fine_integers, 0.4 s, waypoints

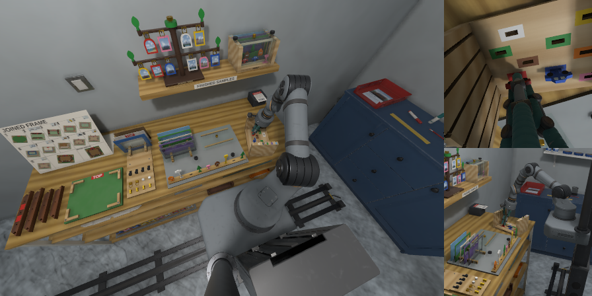R 544 -289 49, 20 10 -98, -96 -20 -21, 11. Camera 5 145 863, 51 -18 -84, -34 -94 0
54363,-28944,4900,-22822,18477,-1390,1136

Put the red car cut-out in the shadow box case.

54426,-28762,4500,-23340,18813,-1473,0
